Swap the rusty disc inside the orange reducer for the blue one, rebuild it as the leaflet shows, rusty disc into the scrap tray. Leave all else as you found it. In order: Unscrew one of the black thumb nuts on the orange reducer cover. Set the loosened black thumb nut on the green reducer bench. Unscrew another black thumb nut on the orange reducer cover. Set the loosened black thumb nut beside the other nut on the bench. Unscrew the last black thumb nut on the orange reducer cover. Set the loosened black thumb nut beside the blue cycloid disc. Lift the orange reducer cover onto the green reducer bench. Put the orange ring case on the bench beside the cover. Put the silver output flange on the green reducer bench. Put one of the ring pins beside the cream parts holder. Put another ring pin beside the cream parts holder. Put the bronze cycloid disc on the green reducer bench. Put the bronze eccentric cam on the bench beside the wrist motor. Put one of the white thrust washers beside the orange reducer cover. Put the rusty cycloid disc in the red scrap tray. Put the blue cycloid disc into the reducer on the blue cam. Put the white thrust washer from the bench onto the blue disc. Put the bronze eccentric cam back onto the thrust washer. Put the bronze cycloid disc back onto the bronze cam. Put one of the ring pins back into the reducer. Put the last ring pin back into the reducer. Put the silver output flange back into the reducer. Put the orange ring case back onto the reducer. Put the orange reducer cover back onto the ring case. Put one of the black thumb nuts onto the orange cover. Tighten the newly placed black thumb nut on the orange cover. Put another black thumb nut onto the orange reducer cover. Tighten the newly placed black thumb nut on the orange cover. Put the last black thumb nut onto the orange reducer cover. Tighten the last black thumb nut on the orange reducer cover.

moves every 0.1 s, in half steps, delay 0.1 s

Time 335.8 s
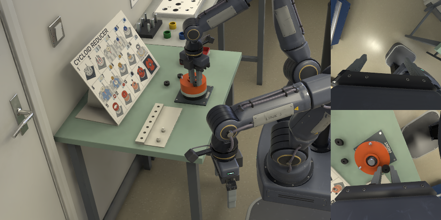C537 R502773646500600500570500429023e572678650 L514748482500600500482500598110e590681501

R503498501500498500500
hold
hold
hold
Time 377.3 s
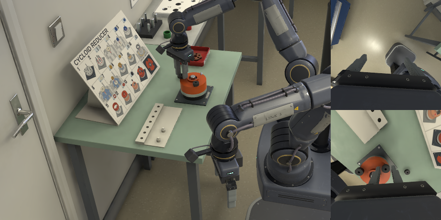C537 R489773662500600500422500563031e564691670 L514748482500600500482500598110e590681501

R502500499500396500500
R502498499500394500500
R502498499501396502500
R502498499501392502500
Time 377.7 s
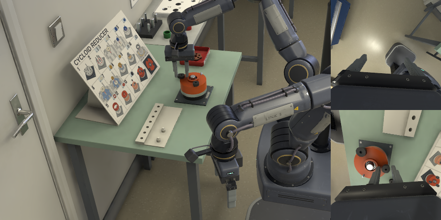C537 R489773661500600500402500479031e564694674 L514748482500600500482500598110e590681501

R503498501500394500500
R503498501500394500500
R502500499500392500500
R502500499500420500500
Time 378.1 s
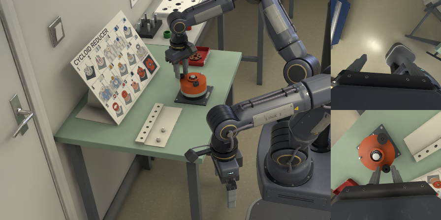C537 R489773661500600500446500416031e564697678 L514748482500600500482500598110e590681501

R503498501500464500500
hold
R502498499500500500481
hold
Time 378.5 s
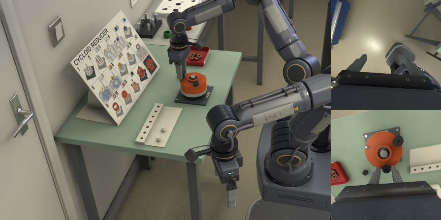C537 R489773662500600500461500408031e564697678 L514748482500600500482500598110e590681501

hold
hold
hold
hold
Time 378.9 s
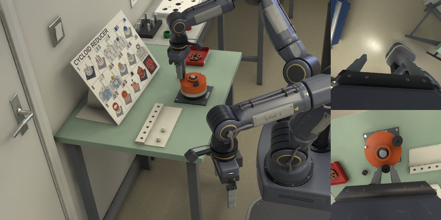C537 R489773661500600500461500408023e563697678 L514748482500600500482500598110e590681501

R503498501500546500500
R503500501500592500500e502490489
R503500501500608500500
R503500501500608500500
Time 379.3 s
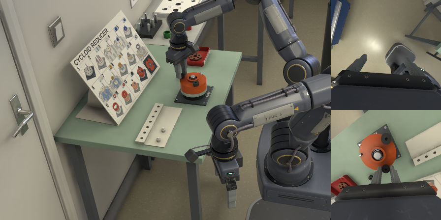C537 R489773661500600500414500449023e564695676 L514748482500600500482500598110e590681501

R503500501500610500500
R503500501500610500500
R503500501500608500500
R503500501500608500500
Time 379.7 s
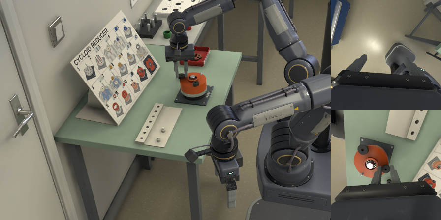C537 R489773661500600500404500529023e564692672 L514748482500600500482500598110e590681501

R503500501500610500500
R503500501500610500500
R503500501500610500500
R503500501499608498500
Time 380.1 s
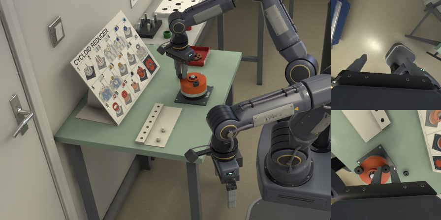C537 R489773661499600500455500589023e563689667 L514748482500600500482500598110e590681501

R503500501499612498500
R503500501500612500500e497494486
R503500501500612500500
R503500501500612500500
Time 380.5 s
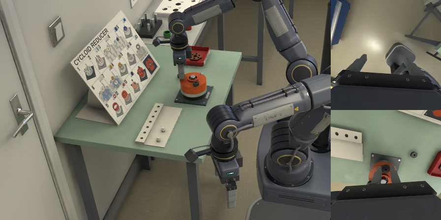C537 R489773661500600500526500597023e563688663 L514748482500600500482500598110e590681501

R503500503500610500500
R503500503500610500500
R503500503500608500500
R503500503500604500500
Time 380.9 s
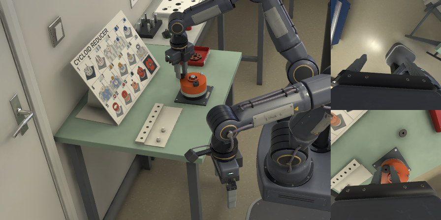C537 R489773661500600500593500538023e562686658 L514748482500600500482500598110e590681501

R503500503500580500500
R503500503500554500500
R503500503500542500500
R503500503500538500500
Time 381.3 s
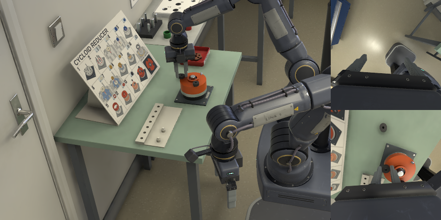C537 R489773661500600500600500497023e561685656 L514748482500600500482500598110e590681501

R503500503500538500500
R503500503500538500500
R503500503500540500500
R503500503500540500500
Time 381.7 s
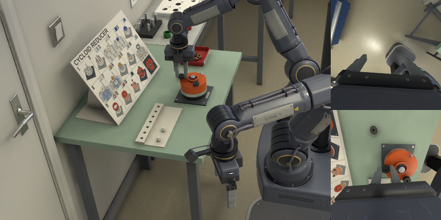C537 R489773661499600500595500469023e561684654 L514748482500600500482500598110e590681501

R503500503500538500500
R503500503500536500500
R503500503500528500500
R503500503500520500500
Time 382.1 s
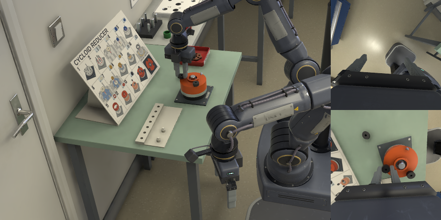C537 R489773661499600500586500449023e561684652 L514748482500600500482500598110e590681501

R503500503500516500500
R503500503500514500500
R503500503500514500500
R503500503502514499500
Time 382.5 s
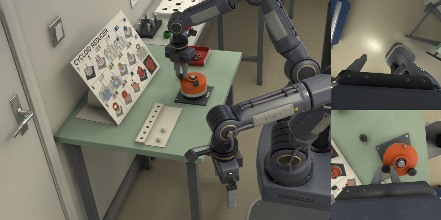C537 R489773661499600499581500441023e561684651 L514748482500600500482500598110e590681501

R503500503502514499500
R503500503500514500500
R503498501500498500500
hold
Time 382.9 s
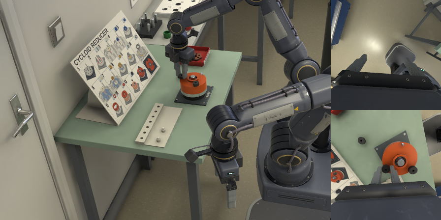C537 R489773661499600500577500436023e561684651 L514748482500600500482500598110e590681501

hold
hold
hold
R503498501500498500510
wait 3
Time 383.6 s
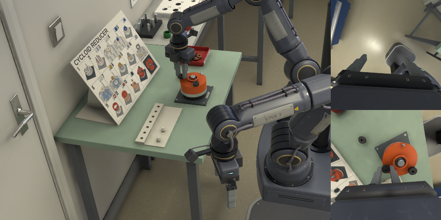C537 R489773661500600500578500438023e560684651 L514748482500600500482500598110e590681501

hold
hold
R502494499
R502476499500498500500
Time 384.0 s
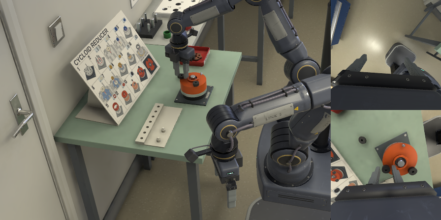C537 R489772661500600500579500438033e561684651 L514748482500600500482500598110e590681501

R501462504501492502500
R502470510501480502500
R500486517500468500500
R500496522499464498500
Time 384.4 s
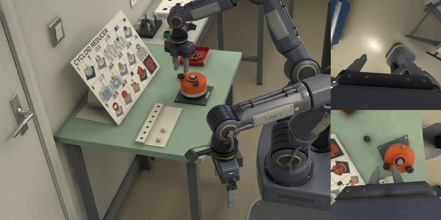C537 R489767664500600500588500453033e563683652 L514748482500600500482500598110e590681501

R500498522500462500500
R501498519500462500500
R501498521500462500500
R501500521500462500500
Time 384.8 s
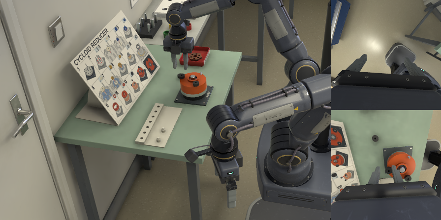C537 R488767668500600500597500476033e562685655 L514748482500600500482500598110e590681501

R501500519502462499500
R501498519502462499500
R501498519500464500500
R500498522501462502500
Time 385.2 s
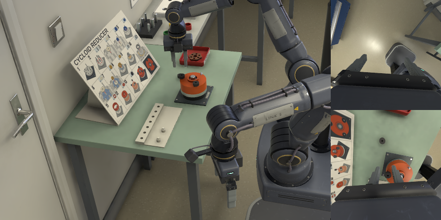C537 R488767672500600500600500505033e562686658 L514748482500600500482500598110e590681501

R500498522501462502500
R501498521500462500500
R501500521500462500500
R501500519500462500500
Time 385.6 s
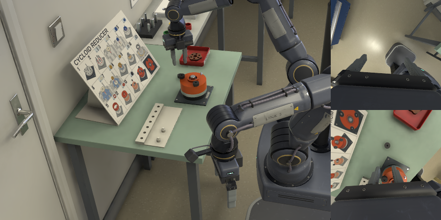C537 R488767676500600500595500533033e562687661 L514748482500600500482500598110e590681501

R501498521500462500500
R500498522500462500500
R499498520500462500500
R501498519500462500500
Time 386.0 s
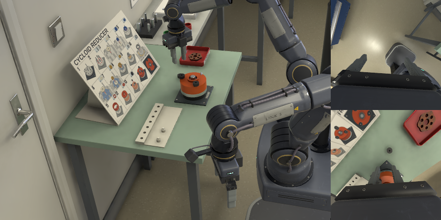C537 R487767681500600500581500558033e561689663 L514748482500600500482500598110e590681501

R501500519500462500500
R501500521500462500500
R501498521500462500500
R500498522500462500500
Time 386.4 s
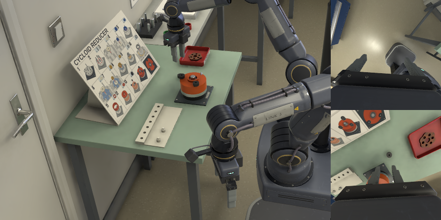C537 R487767685500600500561500579033e561690666 L514748482500600500482500598110e590681501

R499502520501464502500
R500518517500464500500
R502538516500466500500
R500564513500478500500
